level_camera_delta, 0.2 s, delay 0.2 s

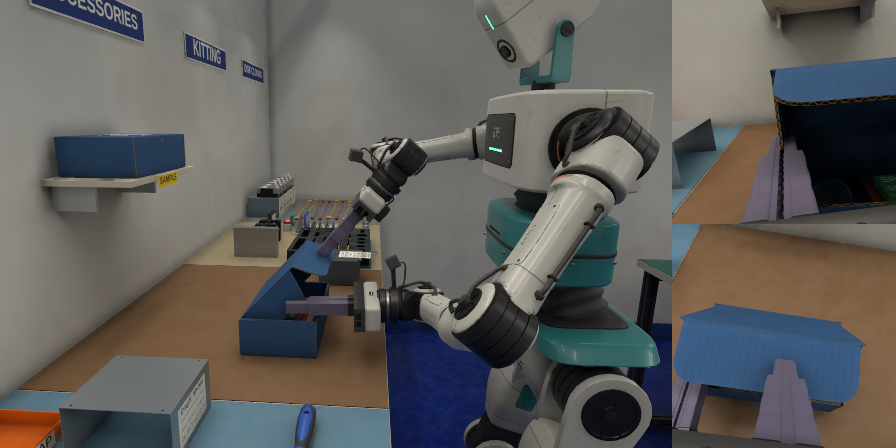R -22 267 964, -65 76 5, 8 0 100, 0. L -82 348 851, -100 3 3, 3 -5 100, 2. Base. Camera 449, 0 21 98, 100 -1 0

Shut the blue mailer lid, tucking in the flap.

R486539502500500499500 L499500500500500497498 B500500500
